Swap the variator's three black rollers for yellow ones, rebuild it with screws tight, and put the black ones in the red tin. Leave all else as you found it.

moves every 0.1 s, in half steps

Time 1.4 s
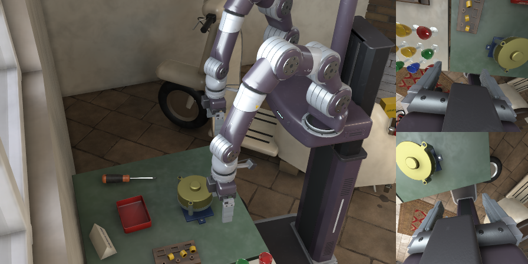C539 R515751566500600500476500597094e542634590 L520759478501600500476500597094e552644499

R501498501 L501498501
B502502505
B508509518
B515517534
B521525549
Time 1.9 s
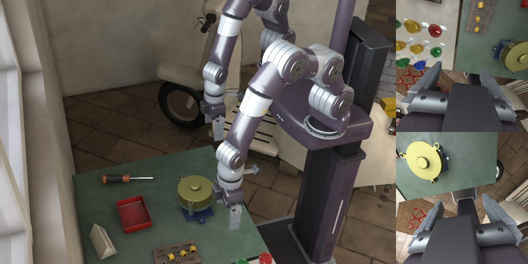C539 R514751555500600500469500595094e539634582 L525758467501600500469501595094e554644492

B526530559
B528533564
B527533564
B525530559
R506496508 L506494508 B521524549
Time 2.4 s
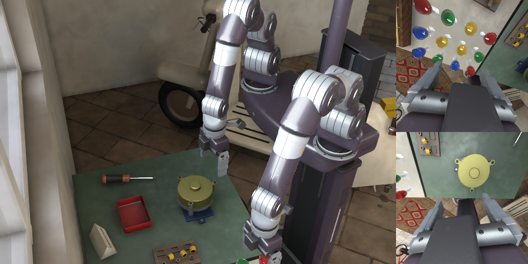C539 R513751512500600501447499585094e532634547 L545759429501600501448500585094e568644462

B514517535
B507509518
hold
hold
hold
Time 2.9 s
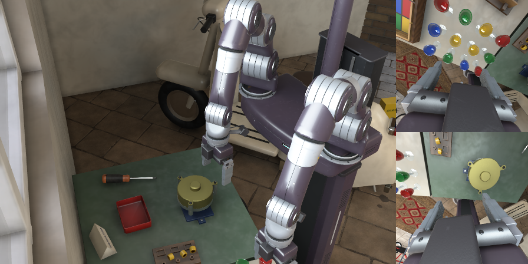C539 R515751506500600500443500582094e531633537 L550758424501600500444500583094e573644455

hold
hold
R501500499
hold
hold
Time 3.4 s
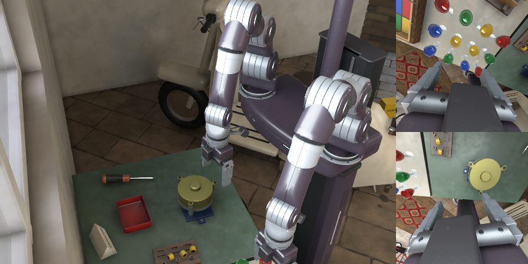C539 R515751505500600500443500582094e531634536 L550759423501600500444500583094e573644455

hold
R495500506500502500466 L503494506500498500466
R468508522500506500500 L509472522500492500500
R436516542500512500500 L517446541500486500500
R418518555500516500500 L522430556500484500500
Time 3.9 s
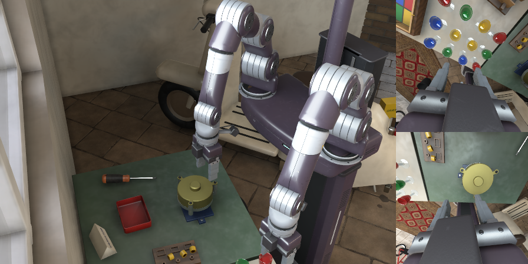C539 R505754511500600500449500586060e526635538 L553751429500600500438500578060e575638460

R411520559499518501500 L526422563500480500500
R411522559499518501500 L529420566500478500500
R410522558500518503500 L529422563500480500500
R408520557500518503500 L526430554503482500500
R408520557501518501500 L521442545503484500500
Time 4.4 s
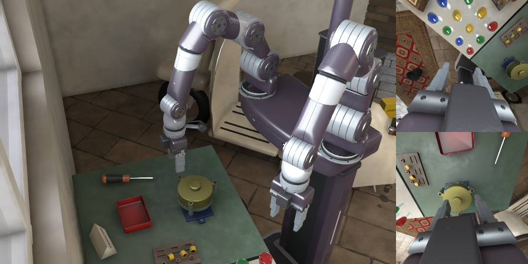C539 R480760527501600499464501593060e509641545 L560731445499600499424500565060e588623479

R408522557501518501500 L512468528
R408522557500518503500
R411522556500518503500 L501498501
R411522556502518504500
R410522558503518503500
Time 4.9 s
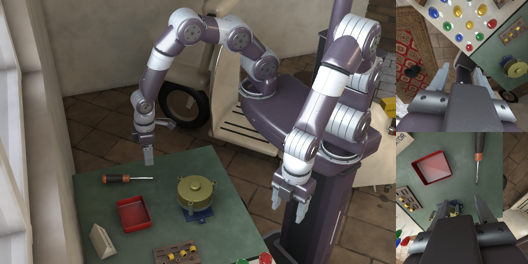C539 R455767542501600500481500598060e494651555 L561729447500600500423500564060e591621483

R410524558501518501500
R414534554500518503500
R424550549500516503500
R444572536500512503500
R468588519
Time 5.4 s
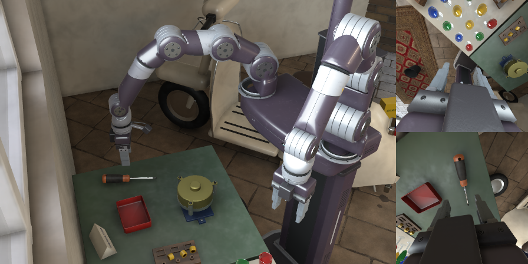C539 R436782554501600500494501600060e481668563 L561729447500600500423500564060e591621483

R487584507
R497566503
R501536501
hold
hold
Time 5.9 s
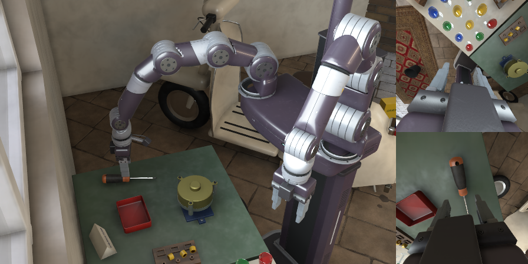C539 R435794555500600500494500600060e477681564 L561729447500600500423500564060e591621483

hold
R501498499500502500500
hold
hold
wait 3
R504496501 L504496501
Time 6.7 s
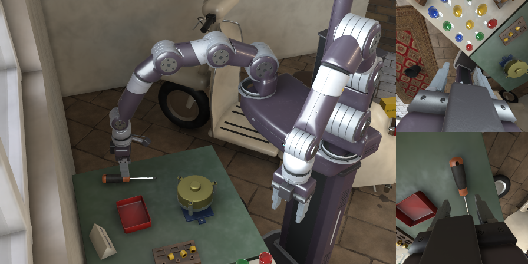C539 R435794555500600500495500600060e477681563 L561729447500600500423500564060e591621483

hold
hold
hold
R499520504500498500500
R496542507500494500500
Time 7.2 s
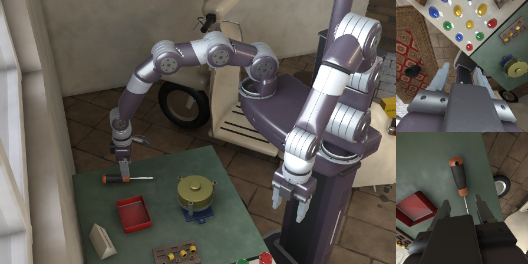C539 R435795555500600500494500600060e477683564 L561728447500600500423500564060e591621484

R497548506
R499546504
R500540503
R501532501
R503516500
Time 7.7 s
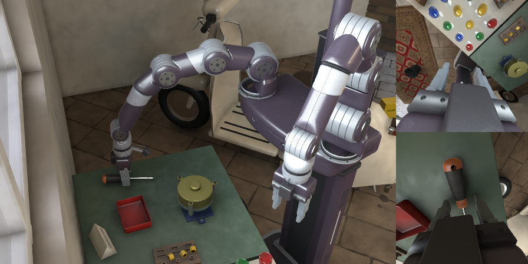C539 R434808556500600500493500600060e476695564 L561728447500600500423500564060e591621484

hold
R503498500
R503498500501500501460
R501498501501500501460
R501498501500500500460
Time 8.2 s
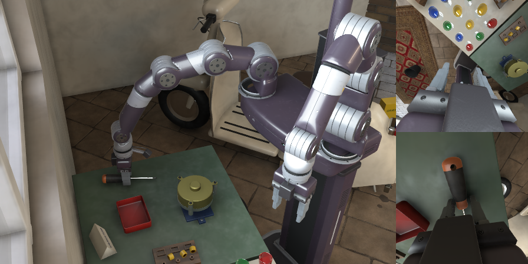C539 R434808556500600500493500600027e476695564 L561728447500600500423500564060e591621484

R501498501500500500473
hold
hold
R503464500
R503426500
R501402499
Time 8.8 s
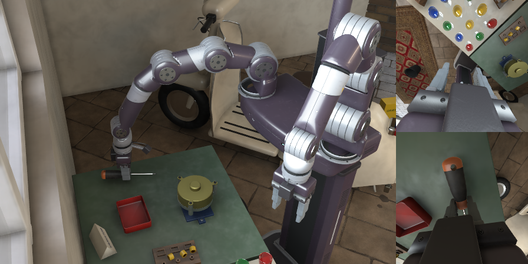C539 R434801556499600500493500600026e476688564 L561728447500600500423500564060e591621484

R505394494499498501500
R522406477497492509500
R540424455496486519500
R553442438492480526500
R563454427490476531500
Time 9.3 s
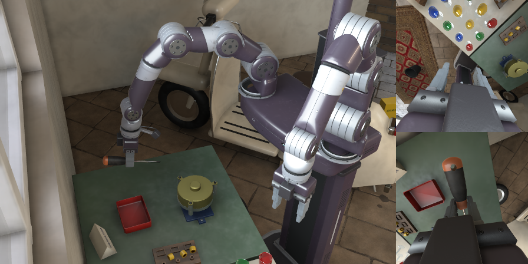C539 R441779547486599496482501598026e485663559 L561728447500600500423500564060e591621484

R566458424488474533500
R566458422487472532500
R566460422487470532500
R567462417485470530500
R567462420483470530500e543480460 Le500502500
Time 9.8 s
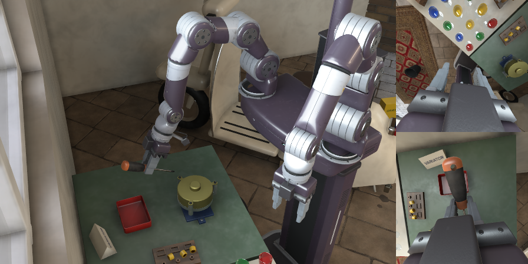C539 R459768526460589478457503590026e501651549 L561728447500600500423500564060e591621484

R567464420481470529500
R567464420480470528500
R568466422477468528500 L497498503500502500500
R570466420475468526500 L475492512500522500500
R570468420474468525500 L447488521500544500500
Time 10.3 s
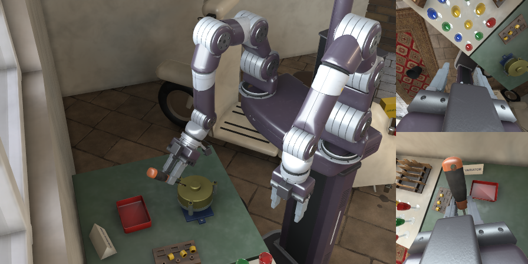C539 R477759503448569449432503573026e513650538 L559728448500600500428500569060e591621484

R570470420474468525500 L429484526499556501500
R570472420472470523500 L422482531500564503500
R574474421471470522500 L419482531501566501500
R574474421470470521500 L419482531501566501500
R575476420471470519500 L420480532501566501500
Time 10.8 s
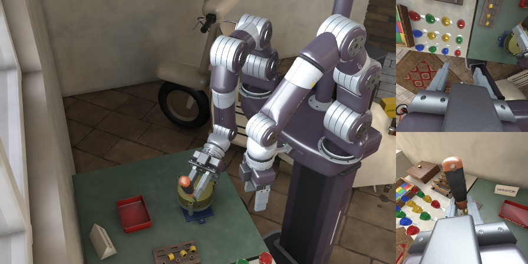C539 R497751481454541421414502551026e524659527 L537724455500600500478500598060e581623485

R577478421469472518500 L420482532500566503500
R578480423468474517500 L427484528500558503500
R577482427467474515500 L443486523501548501500
R565488440472478512500 L468490514500528503500
R548492455479484508500 L490496507499510501500
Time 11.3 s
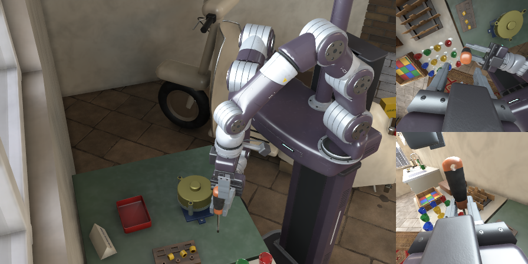C539 R516747461470511405405500530026e534672518 L521720460500600500525500597060e573625485

R528494477487492505500
R511496494
hold
hold
hold
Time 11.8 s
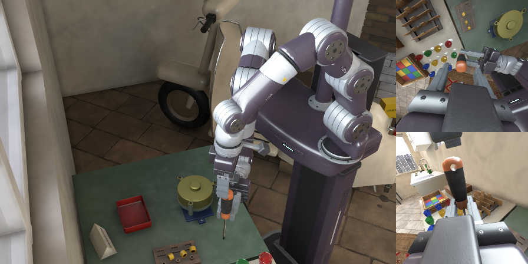C539 R520747457474505404404500526026e536675516 L521720461500600500526500597060e573625486

hold
R500498503 L500498503
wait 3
L506518500
L510540498
L508548500
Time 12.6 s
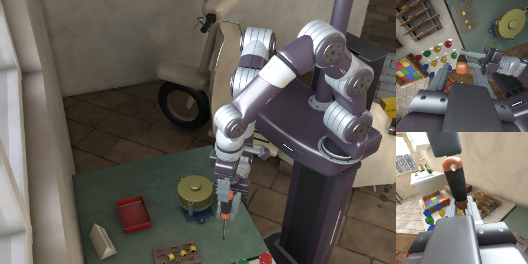C539 R520747458474505404404500526026e536675516 L521724460500600500526500597060e571627485

L504550501
L500550503
L500548503
L500544503
L503540503
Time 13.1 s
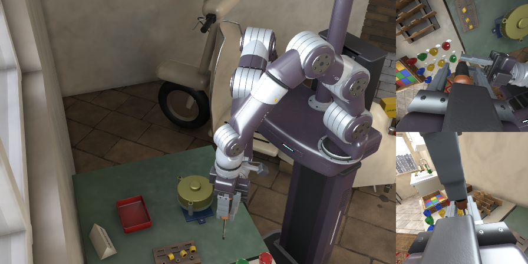C539 R519747457474505404404500526026e536675516 L521738460500600500526500597060e565632482

L503522503
hold
hold
R500498503 L500498503500500500460
L500498503500500500460
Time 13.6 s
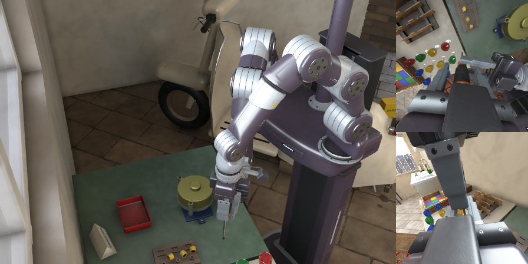C539 R519747458474505404404500526026e536675516 L522741460500600500526500597048e564634481

L500498503500500500460
L501498501500500500490
L501498501500500500490
L501498501500502500490
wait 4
R501498501500498500534
hold
hold
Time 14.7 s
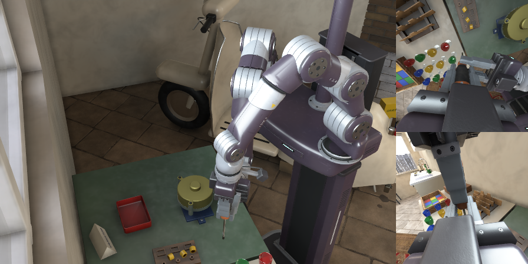C539 R519747457473506404404500527026e536675516 L521742460500600501525499597030e564634481

hold
hold
hold
hold
hold
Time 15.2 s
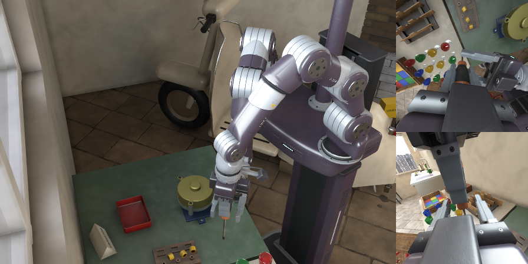C539 R519747457474506404404500526060e536675516 L522742460500600500526500596030e564634481

R505496521
R514494552
R512502566504502498500
R499514562515504495500
R479526549525508494500
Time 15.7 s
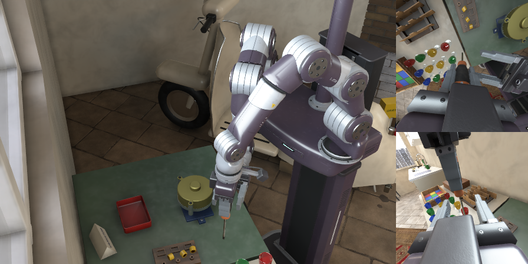C539 R520748470472514405404500528060e535673519 L522742460500600500526500596030e564634481

R456534535531514491500
R437538529534518488500 L500498503500518500500
R427536533534522488500 L500498503499554501500
R421532543532524486500 L496500510499578501500
R420530553532526483500 L492500520500584500500
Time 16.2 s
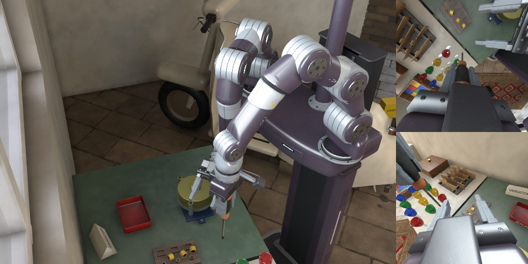C539 R501758480459545421411500546060e525665524 L521742461500600500564500576030e564634481

R417528562531528482500 L483500536500584500500
R414526571531530482500 L469500556499584501500
R417522576529530481500 L457500578499586501500
R422518583526530481500 L445500596500586500500
R429514590525532479500 L440502608501584501500
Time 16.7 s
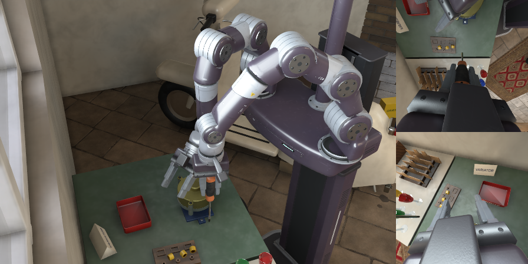C539 R478765501452571449427500568060e513656535 L509743481501600500600499505030e558636490

R435512593522532480500 L438502609501584501500
R441508595521530478500 L444504601501584501500
R446506598518532478500 L453506585501584501500
R454502599515532478500 L465506563501584501500
R459500602515532478500 L479504540501584501500
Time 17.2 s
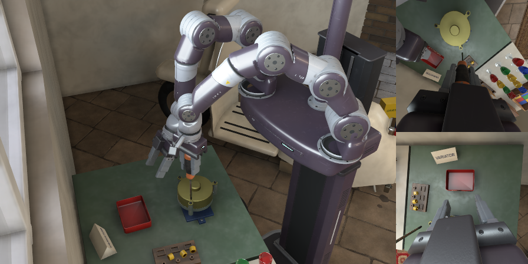C539 R463768528459587475449501586060e503650549 L496745503501600499572499430030e549642502

R466498606516532477500 L489502523501584501500
R474496607513532477500 L496502510501584501500
R479492607511532477500 L501500501501564501500
R486490608508532477500 L503500500501530501500
R493490609506532476500
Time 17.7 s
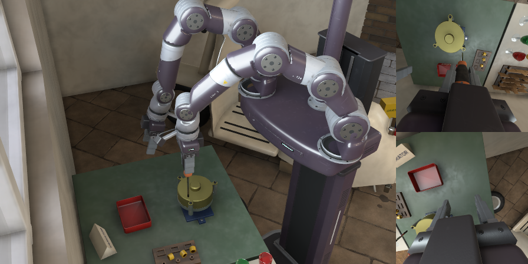C539 R457766557476597494477500597060e497646565 L495745505500600500525500403030e547644503

R498488613506532476500
R505484617504534476500 L504496498500500500500
R512482613502534477500
R514484596501530479500
R515486575502522483500
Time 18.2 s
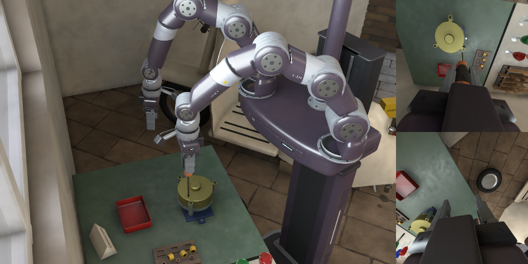C539 R459762586497600499507501600060e495644583 L495745506500600500525500403030e547644503

R513488548501514490500
R506494520501508496500
hold
hold
hold
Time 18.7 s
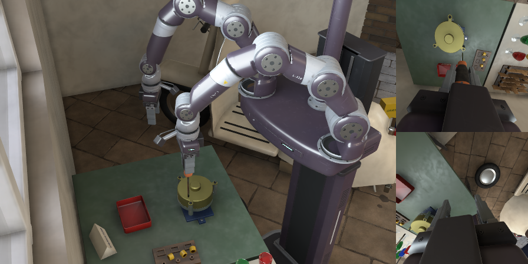C539 R460762591500600500512500599060e495644586 L495745505501600500525500403030e547644503

L503498500
hold
R504498498 L504498498
R506498497
hold
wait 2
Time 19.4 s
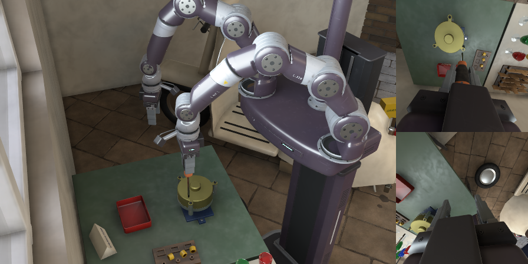C539 R460762590500600500512500599060e495644586 L495745505500600500525500403030e547644503

L508502497
L514506497
L511510497
L508514497
L507514498
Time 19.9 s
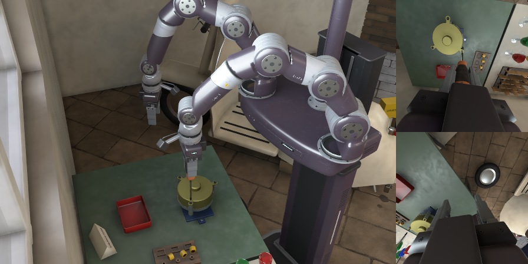C539 R460762590500600500512500599060e495644586 L497749504501600500526500403030e547644503

L503510500
L503504500
hold
hold
hold
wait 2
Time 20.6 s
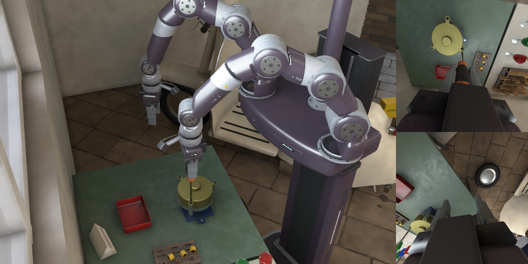C539 R460762590500600500512500599060e495644586 L497750505500600500525500403030e547645503

L501500501
L501504501
L503504500
L503504500
L503504500
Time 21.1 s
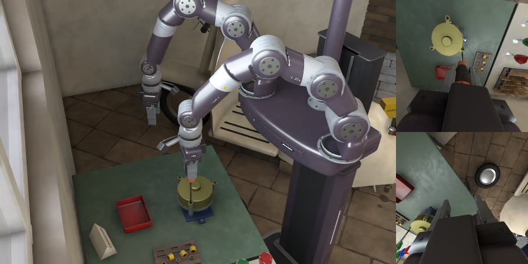C539 R460762590500600500512500599060e495644586 L497751505501600500525500403030e546646503

L503504500
L503504500
L503498500
hold
hold
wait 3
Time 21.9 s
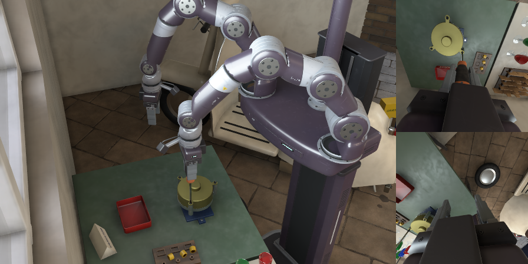C539 R460762590500600500512500599060e495644586 L496752505500600500525500403030e546646503

L506502500
L506504500500494500500
L506506500500470500500
L504506498501444499500
L504506498501416499500
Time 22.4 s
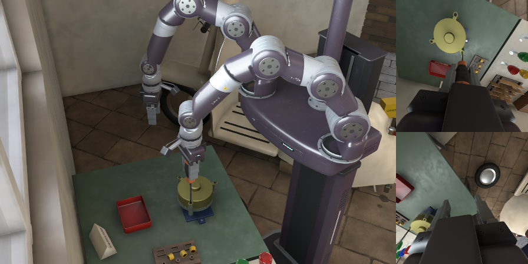C539 R460762590500600500512500599060e495644586 L497752505500600500554500416030e546646503

L504506498501398499500
L506506497501392499500
L506506497501388499500
L506506500500388497500
L506506500500390497500
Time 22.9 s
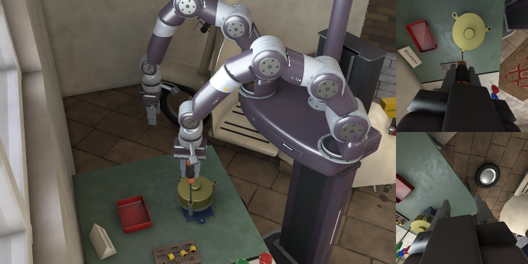C539 R460762590500600500512500599060e495644586 L497752505500600500600500504030e546646503

L507504498501390499500
L507504498501388499500
L507504498501388499500
L506504500501390499500
L506504500500390497500
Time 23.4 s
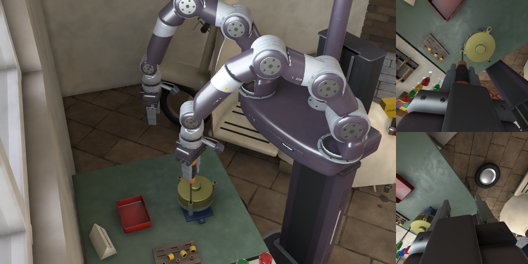C539 R460762590500600500512500599060e495644586 L497752504499600500546500589030e546646503

L506504500500390497500
L507504498501388499500
L507504498501388499500
L506504500501388499500
L506504500501388499500
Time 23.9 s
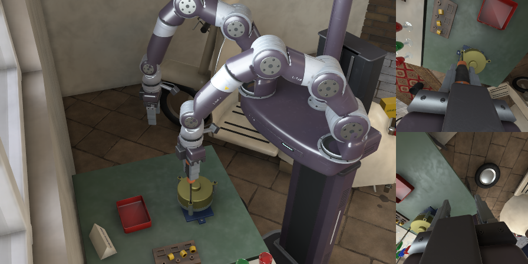C539 R460762590500600500512500599060e495644586 L497752505499600500445500584030e547646503

L506504500501390499500
L506504500501390499500
L506504500500388497500
L504504501500388497500
L506504500501390499500
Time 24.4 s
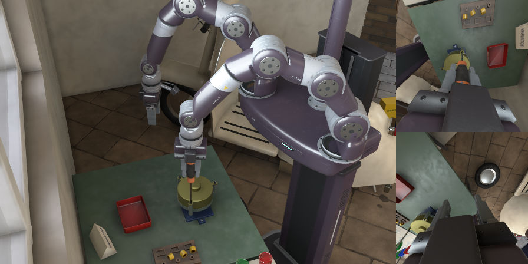C539 R460762590500600500512500599060e495644586 L497752505500600499400500494030e546646503

L506504500501390499500
L504504498501388499500
L504504498501388499500
L503504500500390497500
L503504500500398497500
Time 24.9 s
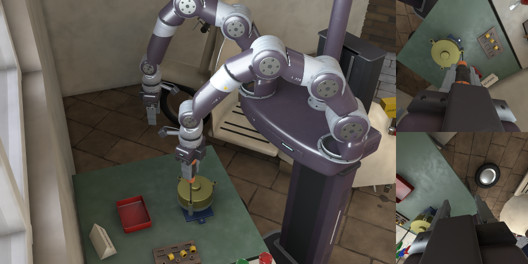C539 R460762590500600500512500599060e495644586 L497752505500600500455500410030e546646503

L506504500500436500500
L506504500500476500500
hold
L504504498
hold
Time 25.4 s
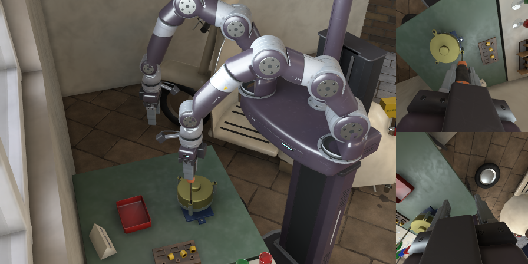C539 R460762590500600500512500599060e495644586 L497752505500600500474500404030e546646503

L506494500
L506486500500504500500
L504486498500530500500
L503494500500558500500
L503498500500586500500
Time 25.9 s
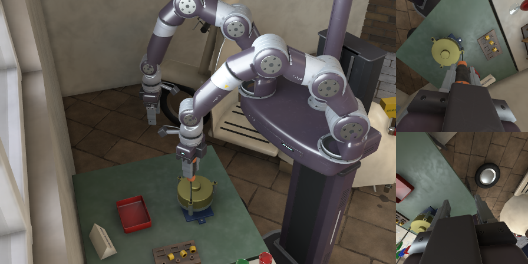C539 R460762590500600500512500599060e495644586 L497750505500600500445500417030e547645503

L503498500500606500500
L504498498499614501500
L504498498499616501500
L506498500500616500500
L506498500500614500500
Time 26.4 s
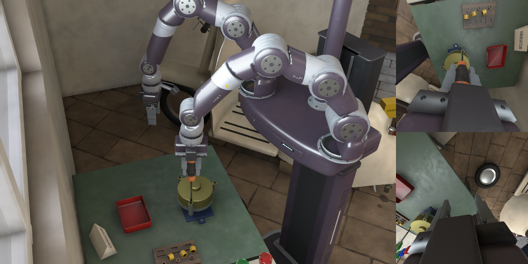C539 R460762590500600500512500599060e495644586 L497750505500600500401500511030e547645503

L504498498500614500500
L503498497500616500500
L503498497500616500500
L504498498499616501500
L504498498499616501500
